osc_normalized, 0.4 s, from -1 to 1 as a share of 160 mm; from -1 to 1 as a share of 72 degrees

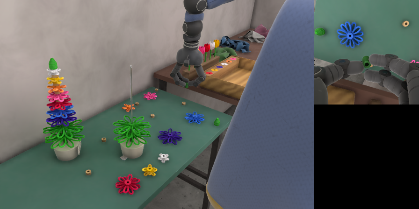R 653 -261 156, 8 -7 -99, 85 53 3, 3, tips 0 -16 158, 15 13 161, -15 6 158. Camera -119 553 674, 67 -56 -49, -63 -78 3

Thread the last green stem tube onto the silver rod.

[-0.002, 0.508, 0.328, 0.003, 0.001, 0.181, 1.00, 0.000, 0.000, 0.000, 0.000, 0.000, 0.000, 0.000, 0.000, 0.000]
